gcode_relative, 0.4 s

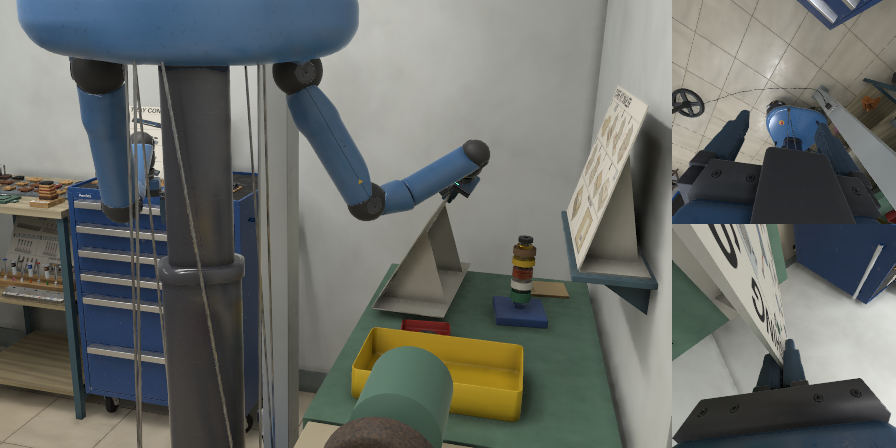R 361 -671 1094, 74 6 -67, 39 78 49, 7. L 523 199 998, 0 0 -100, 0 -100 0, 94. Base. Camera -1531 -89 1568, 95 -13 -28, -13 -99 2

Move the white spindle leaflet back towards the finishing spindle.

T1 G91 G1 X-3.3 Y4.1 Z-21.4 A0.1 B-0.2 C4.1 S0.0
